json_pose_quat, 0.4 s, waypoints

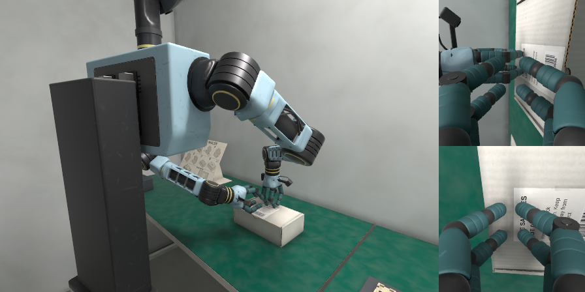R 526 -160 914, 6 -1 -100, -97 22 -6, 9, tips 19 -14 131, 19 12 132, -19 15 132, -19 -14 131. L 418 -137 961, 83 -43 -34, -34 8 -94, 14, tips 19 15 131, 19 -15 131, -19 -15 131, -19 13 130. Base. Camera -341 -485 1337, 81 56 -19, 57 -82 -2
{"right": {"position": [0.526, -0.160, 0.914], "rotation": [0.022, -0.622, 0.782, -0.023], "gripper": 0.009, "thumb": [0.019, -0.014, 0.131], "index": [0.019, 0.012, 0.132], "middle": [-0.019, 0.015, 0.132], "ring": [-0.019, -0.014, 0.131]}, "left": {"position": [0.418, -0.137, 0.961], "rotation": [0.277, -0.456, 0.682, -0.501], "gripper": 0.014, "thumb": [0.019, 0.015, 0.131], "index": [0.019, -0.015, 0.131], "middle": [-0.019, -0.015, 0.131], "ring": [-0.019, 0.013, 0.130]}, "base": [0.000, 0.000, 0.000]}

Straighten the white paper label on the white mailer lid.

{"right": {"position": [0.524, -0.162, 0.907], "rotation": [0.023, -0.622, 0.782, -0.032], "gripper": 0.011, "index": [0.019, 0.014, 0.132], "middle": [-0.019, 0.013, 0.132]}, "left": {"position": [0.412, -0.138, 0.962], "ring": [-0.019, 0.015, 0.131]}}
